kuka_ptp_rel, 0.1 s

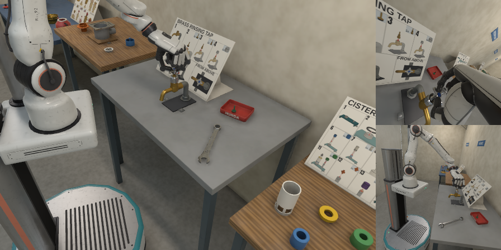R joints -31 4 127 -73 51 87, 540 140 1011, 5 -10 -99, 89 -45 9, 3, tips 25 49 154, 31 83 156, 9 64 89, -14 60 79, -31 59 72. Torso joints 561. Base. Camera 223 -875 1570, 28 73 -62, 94 -33 4

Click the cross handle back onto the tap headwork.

PTP_REL {A1 0.10, A2 -0.13, A3 -0.13, A4 0.46, A5 0.03, A6 -0.73}
GRIP(0.0)
SET_thumb({thumb_x -1.1, thumb_y -0.7, thumb_z 0.7})
